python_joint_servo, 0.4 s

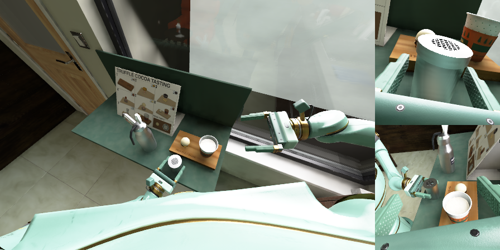R joints 61 94 -93 128 -28 42 -120, 296 -230 300, 22 91 -34, 97 -23 1, 110. L joints 11 31 -85 86 -94 -56 -29, 297 30 49, 78 -63 -3, -63 -78 2, 80. Torso joints 494. Base. Head -6 55. Camera 97 -8 661, 57 -6 -82, -10 -99 0
right.servo_j([1.072, 1.642, -1.618, 2.228, -0.484, 0.724, -2.093])
right.gripper.move(0.110)
left.servo_j([0.191, 0.548, -1.477, 1.510, -1.636, -0.972, -0.505])
left.gripper.move(0.080)
torso.move(0.494)
base.move(0.000, 0.000, 0.000)
head.move(-0.105, 0.961)

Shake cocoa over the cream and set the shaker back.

left.servo_j([0.126, 0.639, -1.489, 1.587, -1.662, -1.035, -0.485])
